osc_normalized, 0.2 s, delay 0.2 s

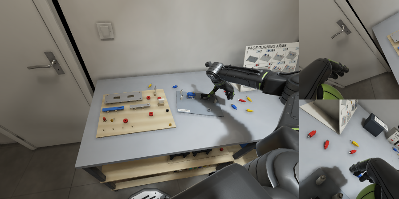R 417 -619 72, 3 -3 -100, -30 -95 2, 96, tips 15 -11 123, 21 106 124, 4 106 126, -13 99 123, -28 99 105. L 378 272 375, 0 0 -100, -100 0 0, 96, tips 15 12 123, 21 -106 124, 4 -106 125, -13 -107 122, -28 -104 102. Base. Head -23 46. Camera 96 -33 577, 64 -27 -72, -39 -92 0

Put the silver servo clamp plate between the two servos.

[0.074, 0.114, 0.022, 0.001, 0.001, 0.125, -1.00, 0.000, 0.006, 0.009, 0.001, -0.012, 0.005, 0.000, -0.015, 0.000, 0.001, -0.013, 0.003, 0.003, -0.010, 0.002, -0.002, -0.002, 0.001, 0.004, -0.001, 0.000, -1.00, 0.000, 0.000, 0.000, 0.000, 0.000, 0.000, 0.000, 0.000, 0.000, 0.000, 0.000, 0.000, 0.000, 0.000, 0.000, 0.000, 0.000, 0.000, 0.000, 0.000]
